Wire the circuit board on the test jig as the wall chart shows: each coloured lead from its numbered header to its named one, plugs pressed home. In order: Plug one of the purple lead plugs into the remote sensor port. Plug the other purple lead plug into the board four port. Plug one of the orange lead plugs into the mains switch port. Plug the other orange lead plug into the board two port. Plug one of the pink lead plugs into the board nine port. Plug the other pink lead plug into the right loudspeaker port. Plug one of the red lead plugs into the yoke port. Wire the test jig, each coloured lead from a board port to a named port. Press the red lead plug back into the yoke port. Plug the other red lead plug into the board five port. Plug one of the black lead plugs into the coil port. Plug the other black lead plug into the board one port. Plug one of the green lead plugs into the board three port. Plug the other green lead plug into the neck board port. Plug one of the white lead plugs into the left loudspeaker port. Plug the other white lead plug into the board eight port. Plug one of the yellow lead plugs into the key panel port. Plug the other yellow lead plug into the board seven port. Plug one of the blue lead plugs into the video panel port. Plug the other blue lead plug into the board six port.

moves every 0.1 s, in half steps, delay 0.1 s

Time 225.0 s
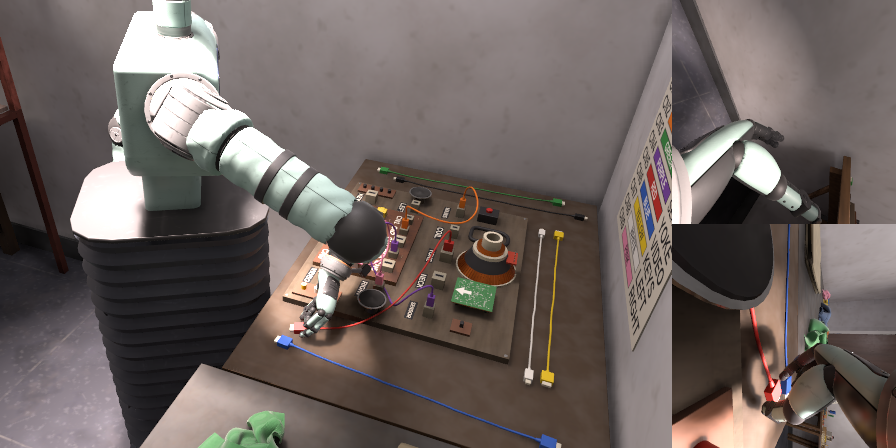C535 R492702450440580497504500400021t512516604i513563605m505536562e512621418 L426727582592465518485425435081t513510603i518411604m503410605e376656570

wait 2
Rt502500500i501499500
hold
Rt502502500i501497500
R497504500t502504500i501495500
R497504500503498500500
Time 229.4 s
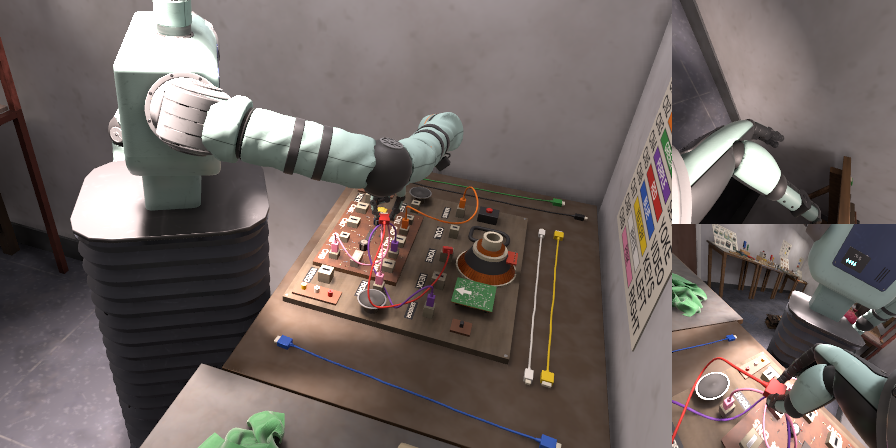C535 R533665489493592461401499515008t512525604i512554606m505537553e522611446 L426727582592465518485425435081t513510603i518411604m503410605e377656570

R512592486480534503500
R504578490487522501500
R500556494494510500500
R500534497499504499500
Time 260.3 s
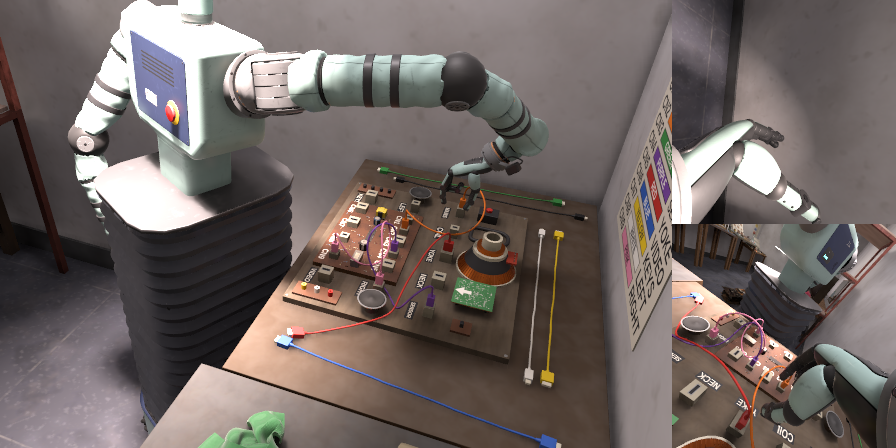C535 R571657507487598484408495539023t513515604i512563606m505537560e552578470 L394727591571465561519426436081t513510603i518411604m503410605e357656556

R490430498m500500501
R489462500m500500501
R492482500
hold
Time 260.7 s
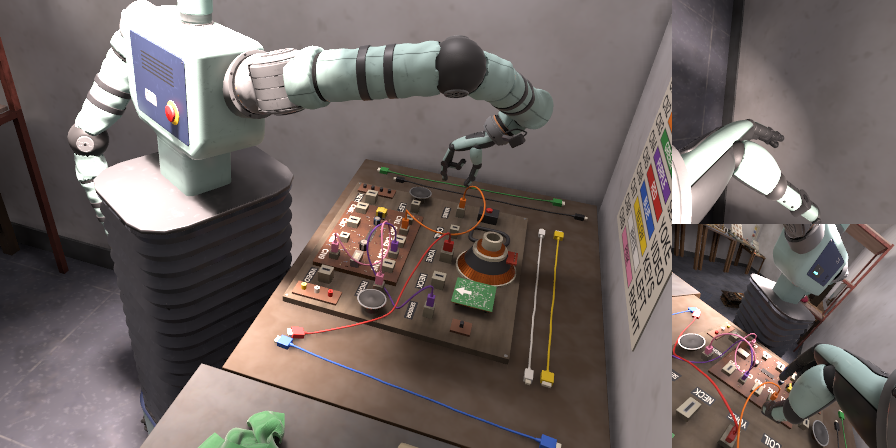C535 R570647507487598483408494539021t513516605i512563606m505537562e550573466 L394727591571465561519426436081t513510603i518411604m503410605e357656556

hold
R499498501
hold
B500500493
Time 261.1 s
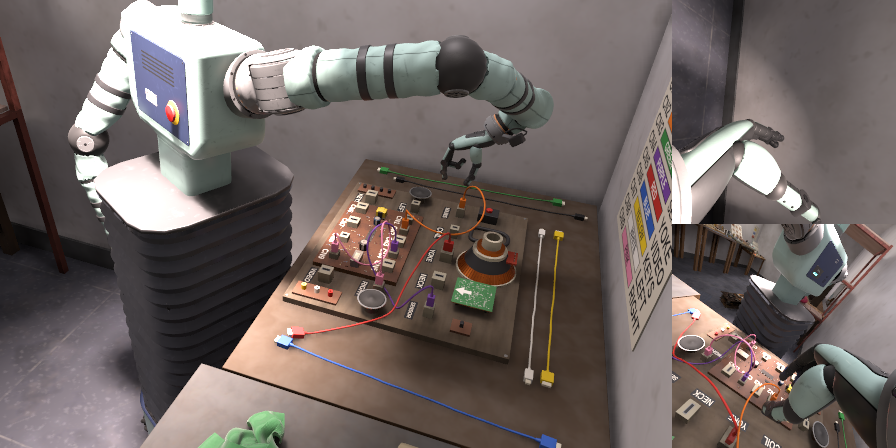C535 R570647507487598483408494539021t513516605i512563606m505537562e550573466 L395727591571465561519426436081t513510603i518411604m503410605e357656556

B500500480
B500500466
B501500453
B501499443
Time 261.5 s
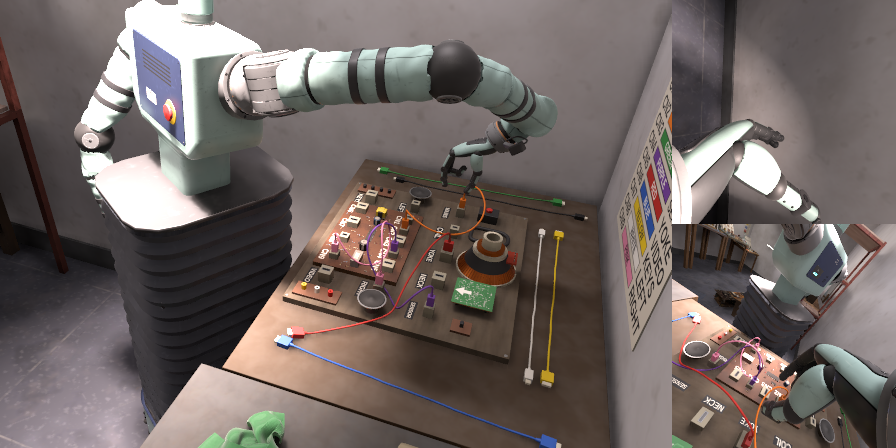C535 R567647493485598485412494548021t513516605i512563606m505537562e544573455 L401727595577465554513426434081t513510603i518411604m503410605e361656563

B500499435
B500499430
B501500428
B501500430
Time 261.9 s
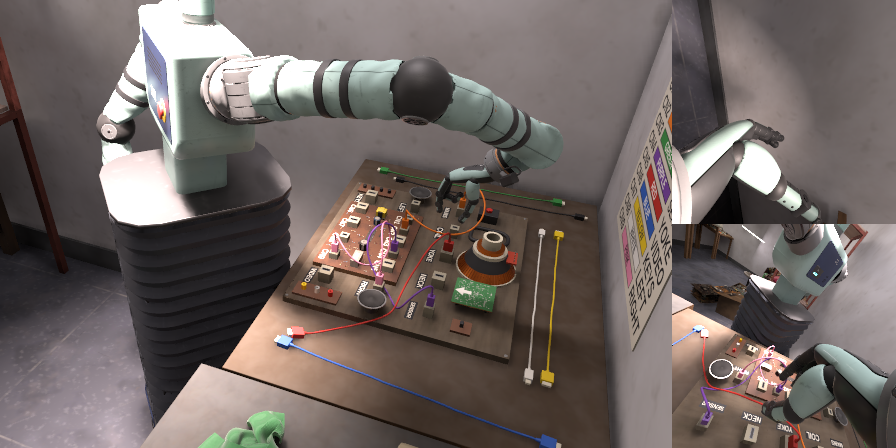C535 R558647466482598488424494565021t513516605i512563606m505537562e527573433 L417727600586465537499426433081t513510603i518411604m503410605e371656578

B500499434
B500499441
B500500451
B500500463
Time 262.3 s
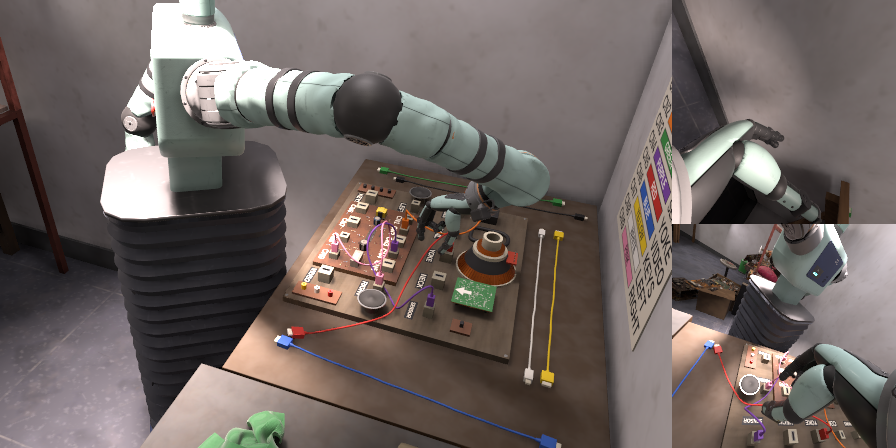C535 R545647444480598492437494578021t513516605i512563606m505537562e509573417 L431727602592465520486426435081t513510603i518411604m503410605e381656588

B501500477
B501500490
hold
hold
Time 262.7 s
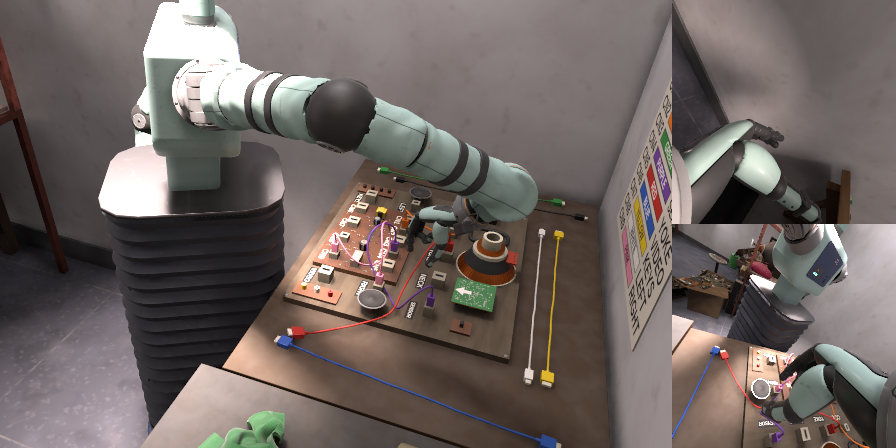C535 R542647439480598492441494580021t513516605i512563606m505537562e504573414 L435727602592465516484426435081t513510603i518411604m503410605e385656590

hold
hold
R493486501501492499500
R486478503503482494500
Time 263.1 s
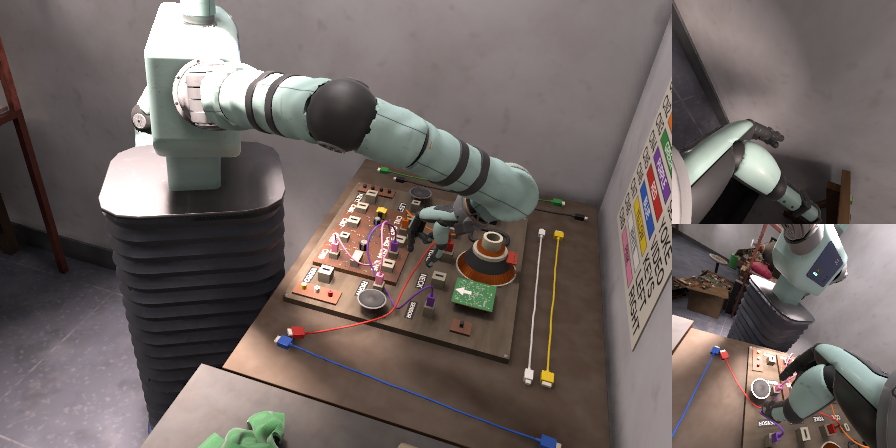C535 R542646439481598492439494579021t513516605i512563606m505537562e504572414 L435727602592465517484426435081t513510603i518411604m503410605e384656590

R472476505509464489500
R460478505516446485500
R455482505520436486500
R450490504521432488500
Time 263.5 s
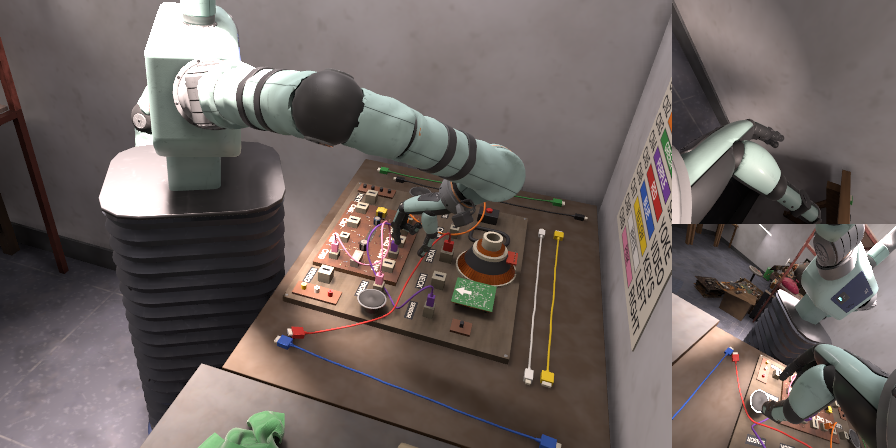C535 R534642440493600498414495550021t513516605i512563606m505537562e498569411 L435727602592465517484426435081t513510603i518411604m503410605e384656590

R449496505523432489500
R450500504524432493500
R452504505525432498500
R452508505525432500500e489490497
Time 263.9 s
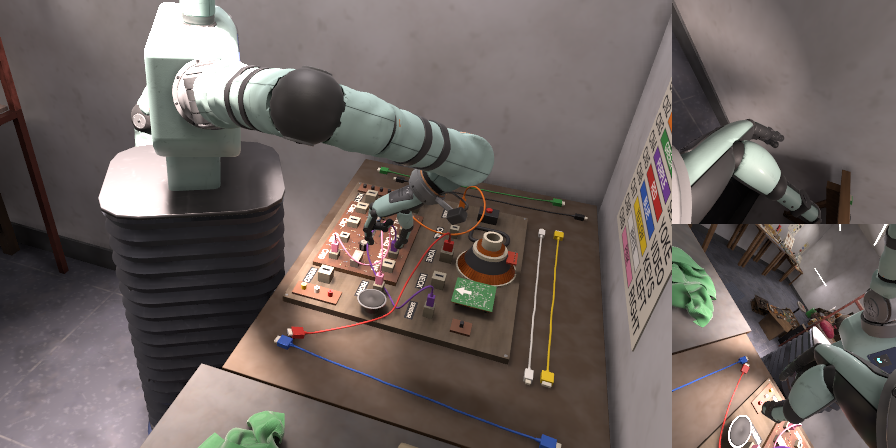C535 R524643441496599514400496499021t513516605i512563606m505537562e493568408 L435727602592465517484426435081t513510603i518411604m503410605e384656590

R453512504525432503500e494492500
R455516505524432507500
R456522506524432510500
R456526506521434513500
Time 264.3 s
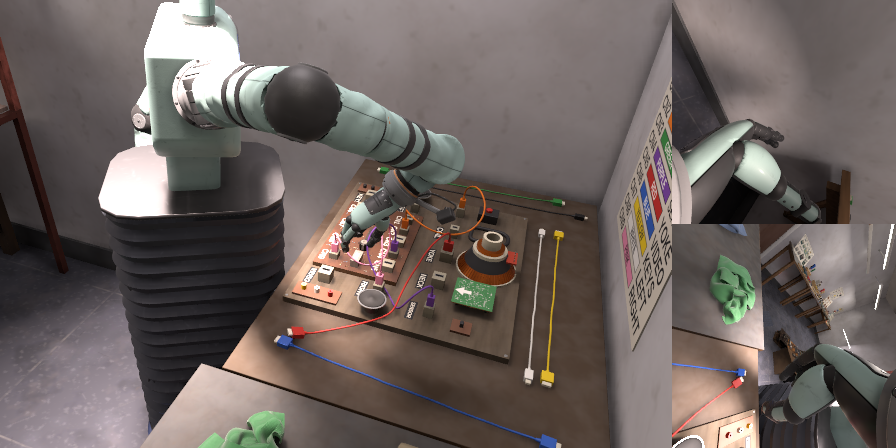C535 R513647443480594528415497448021t513516605i512563606m505537562e493567408 L435727602592465517484426435081t513510603i518411604m503410605e384656590

R456530506520434514500e520512509
R457536508520434517500e528520512
R460546508515434521500e544520522
R460554508512434521500e556524535
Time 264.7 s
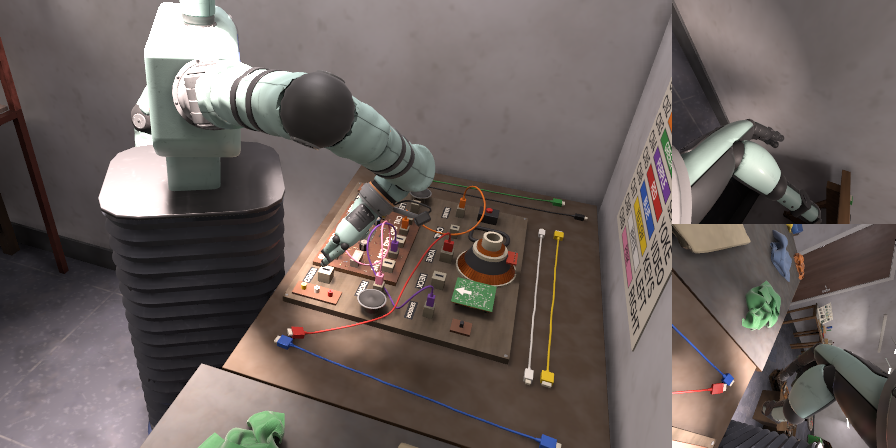C535 R502656444454586524452498412021t513516605i512563606m505537562e500571411 L434727602592465517484426435081t513510603i518411604m503410605e385656590

R462564509510436521500e564534546
R465576509507440521500
R470592509503446520500
R476598510501452516500
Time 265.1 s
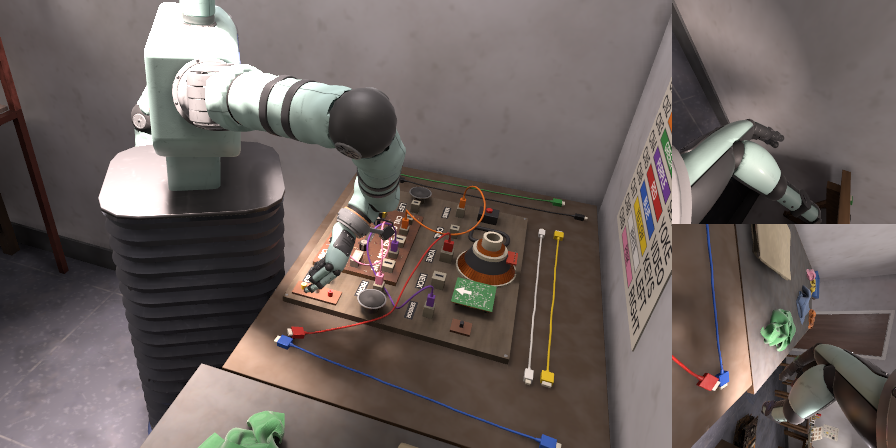C535 R494673445433575501497499400021t513516605i512563606m505537562e516582424 L435727602592465517484425435081t513510603i518411604m503410605e384656590

R484588507501468510500
R491568503501484504500
R497540500501492501500
R499518499
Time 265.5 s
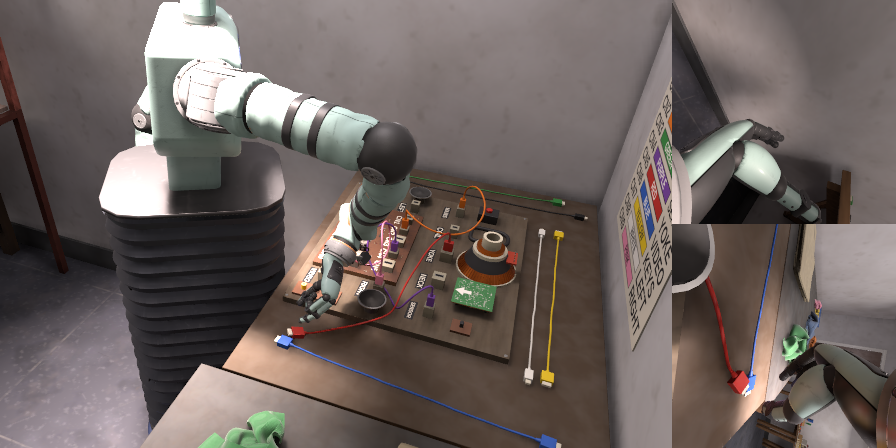C535 R491689445429570490514500401021t513516605i512563606m505537562e522596433 L435727602592465517484425435081t513510603i518411604m503410605e384656590

hold
R499500501
hold
hold
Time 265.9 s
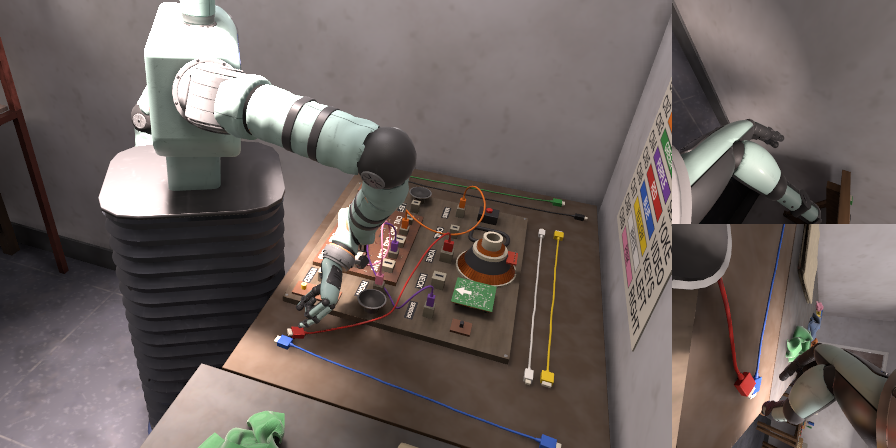C535 R491690445430571490514500401021t513516605i512563606m505537562e522597433 L435727602592465517484426435081t513510603i518411604m503410605e384656590

R500520506500488500500
R498544510500476500500
R498548507
R500542503500494497500
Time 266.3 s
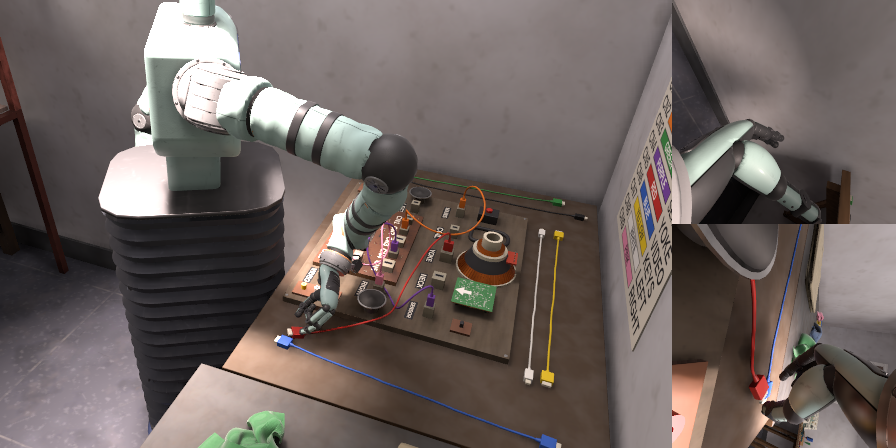C535 R491698446431570482525500403021t513516605i512563606m505537562e524604439 L435727602592465517484425435081t513510603i518411604m503410605e384656590

R500528500
R499512499
R497504500
R499500501
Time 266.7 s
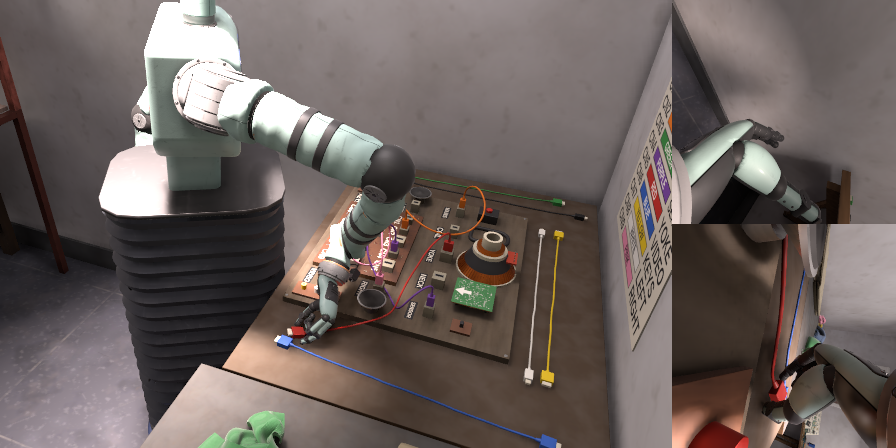C535 R491702446432571482526500403021t512517604i512563606m505537562e524608440 L435727602592465517484426435081t513510603i518411604m503410605e384656590

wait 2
Rt501505500i500493500
hold
Ri501493500
Rt501505500i501492499
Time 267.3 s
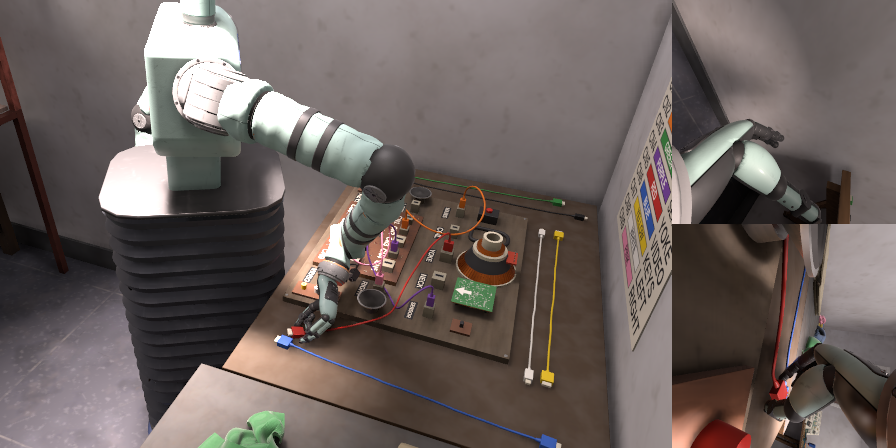C535 R491702446432571482526500403015t511520605i512559606m505537562e524608440 L435727602592465517484425435081t513510603i518411604m503410605e385656590

Rt501505500i501491499
Rt501505500
Rt501505500i501493500
Rt501503499i501494498
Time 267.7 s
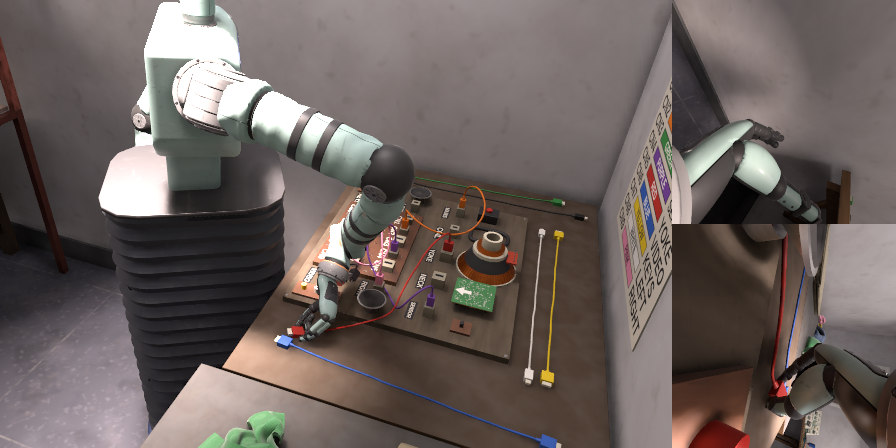C535 R491702446432571482526499403010t512523605i512555606m505537562e524608440 L435727602592465517484426435081t513510603i518411604m503410605e385656590

Rt502508497i502489496m500500498
Rt502513496i503484495m500500497
R500494500t502514496
R500484500m500500497
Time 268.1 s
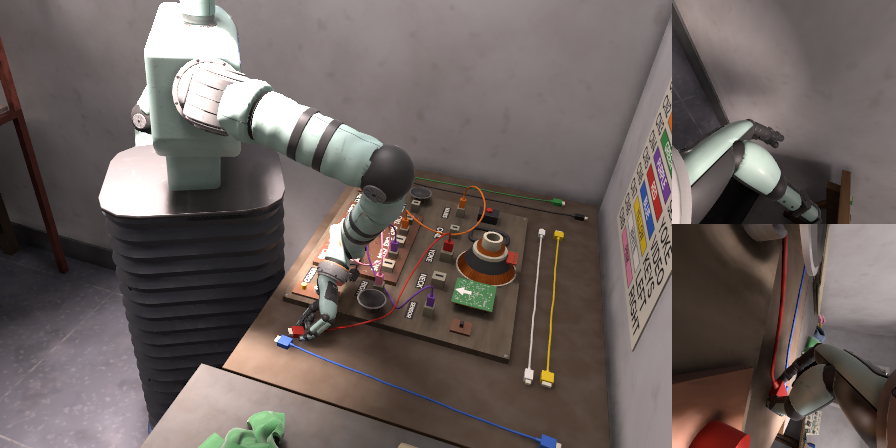C535 R491702446432571482526500403009t512524604i513553606m505537560e524608440 L435727602592465517484426435081t513510603i518411604m503410605e385656590

R504468496500502500500t501512497i501488496
R513450490500506497500t501508498i500493497m500500497
R526442481503518489500t502509498i501491497
R541442471505534479500t502511497i502490497m500500497
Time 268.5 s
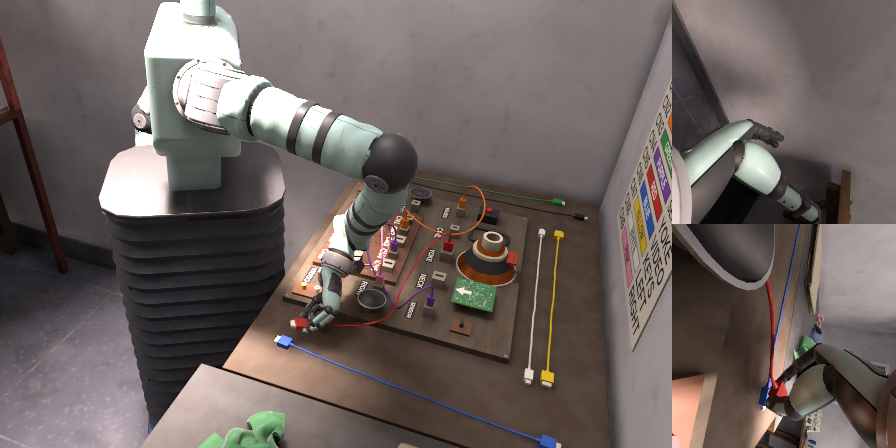C535 R494693444434574487519500402009t512523604i513553605m505537557e522598434 L435727602592465517484425435081t513510603i518411604m503410605e384656590

R550450468503546472500t502512497i502488497
R553462471499552467500t501513496i502487496m500500498
R554472475496556465500t501512497i501488496m500500498
R553474477492558463500t501513496i502487495
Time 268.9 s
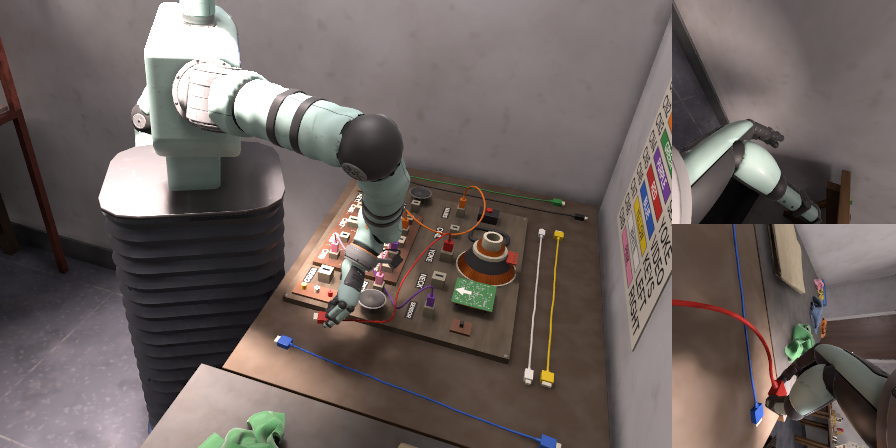C535 R507685438454588510480500402009t512524604i513553606m505537554e512586419 L435727602592465517484426435081t513510603i518411604m503410605e385656590

R550472482488558464500t501514496i502486495m500501498
R547472488483558466500
R545468495479558470500i502487496
R547464502475558471500
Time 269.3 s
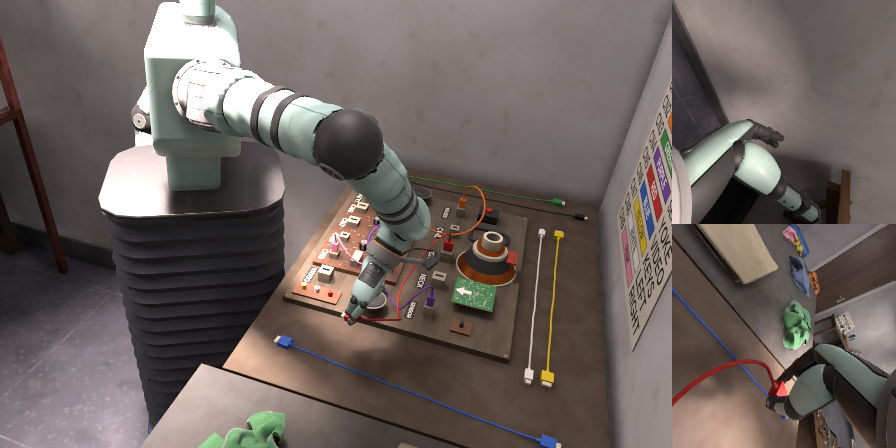C535 R518679435484598512439500421009t512524604i513553605m505538552e506582414 L435727602592465517484426435081t513510603i518411604m503410605e384656590

R545462512474556473500
R544458522472556477500
R543456530469556480500
R542456540468556484500
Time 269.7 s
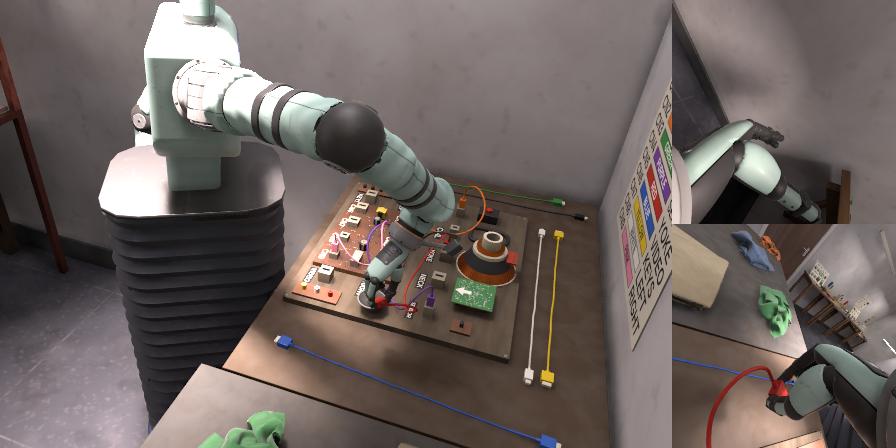C535 R529670438504600492411500455009t512524604i513553605m505538552e509581417 L435727602592465517484426435081t513510603i518411604m503410605e384656590

R539456551466556488500
R536458563465554492500
R532462573465552495500
R526470584467552498500
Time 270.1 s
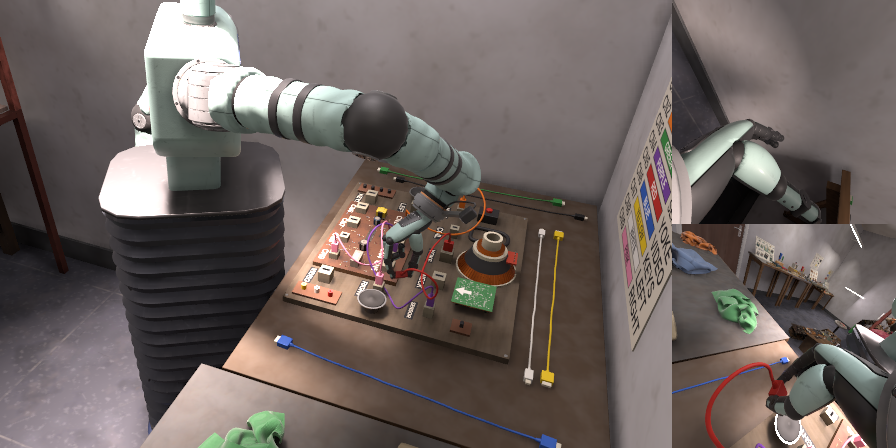C535 R538661451501593464400500496009t512524604i513553605m505538552e519581428 L435727602592465517484426435081t513510603i518411604m503410605e384656590

R516484594470548501500
R503500600473542504500
R493520599479534504500
R485544593486524503500
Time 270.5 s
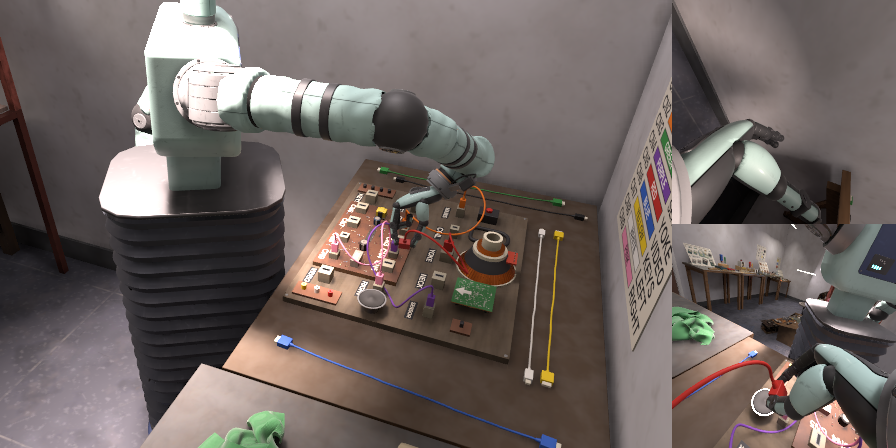C535 R539661472485583447404500528009t512524604i513553605m505538552e527589445 L435727602592465517484425435081t513510603i518411604m503410605e384656590

R482566576493514501500
R484582549
R487582527
R490566513t502514496i502486495
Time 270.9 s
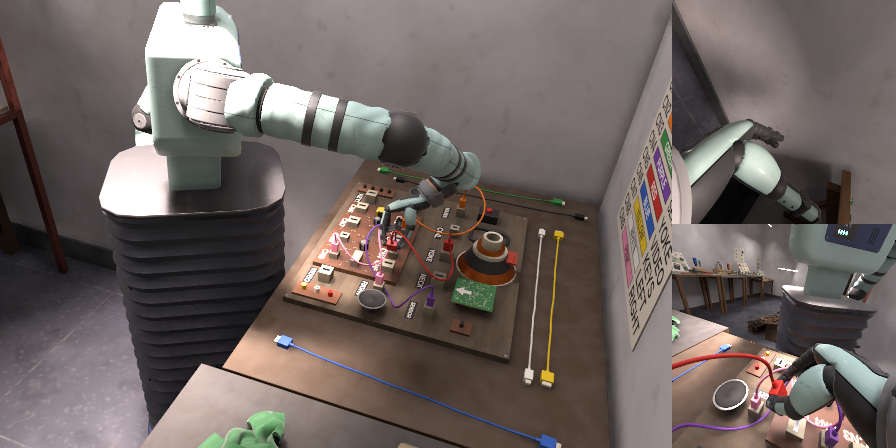C535 R536676484480581445406500535009t512524604i513553605m505538552e529600455 L435727602592466517484425435081t513510603i518411604m503410605e384656590

R493544504
R496522501
R497508500t502512497i502488496
Rt501507498i501492498
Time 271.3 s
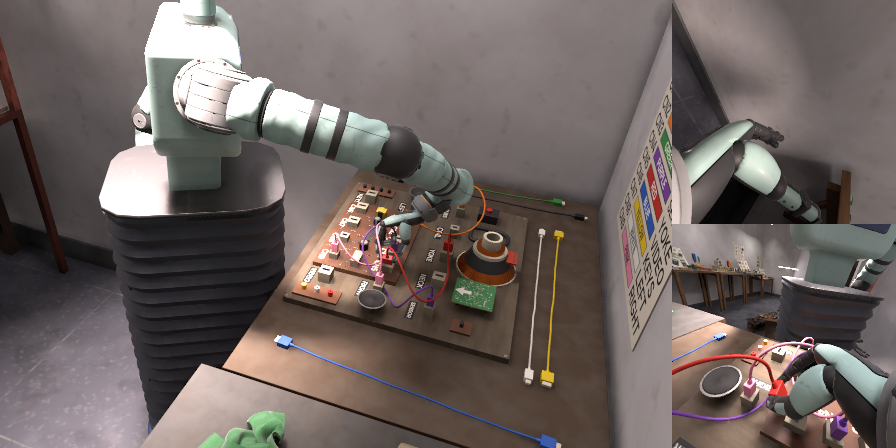C535 R535685485480581445406500534009t512524604i513553605m505538552e529608459 L435727602592465517484425435081t513510603i518411604m503410605e384656590

R500498500500500500500t501506499i501493499m500500501
Rm500500502
hold
Rt501508499i501492498
